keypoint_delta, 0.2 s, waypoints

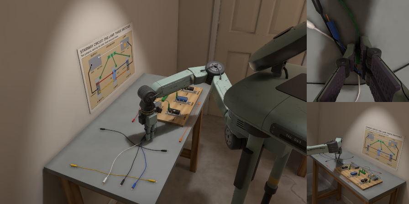R -43 803 943, 0 100 0, 64 0 -77, 7. Base. Camera 823, -1 54 84, 100 2 0

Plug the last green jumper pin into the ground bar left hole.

R500483499505500494496500505 B500500500
